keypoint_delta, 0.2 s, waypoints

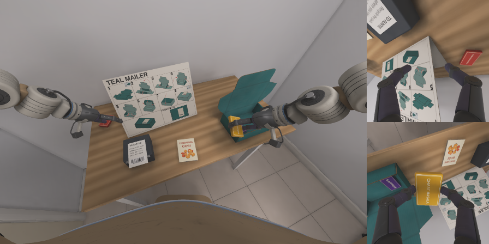R 216 392 283, -40 85 35, -92 -38 -13, 49, tips 0 -32 146, 0 33 146. L -322 429 341, 26 87 42, -96 21 16, 72, tips 0 45 146, 0 -44 147. Base. Head 0 52. Camera 1434, 0 79 62, 100 0 0

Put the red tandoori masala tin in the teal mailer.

R500500500487495498514506502t500518495i500474492 L461518519482496505493506505t500500500i500500500 B500500500
